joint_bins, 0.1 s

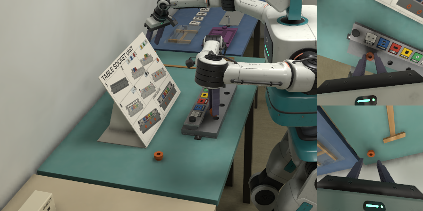R joints 94 56 -101 47 -100 66 40, 613 -634 65, 31 -31 -90, 71 71 0, 54. L joints 101 16 -97 115 -82 82 -68, 332 13 63, 0 0 -100, 26 -96 0, 30. Torso joints 330. Base. Camera 375 1555 965, 9 -87 -49, -100 -7 -7

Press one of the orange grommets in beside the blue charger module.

128 128 128 128 128 128 128 107 128 128 128 128 128 128 128 0 128 128 128 128
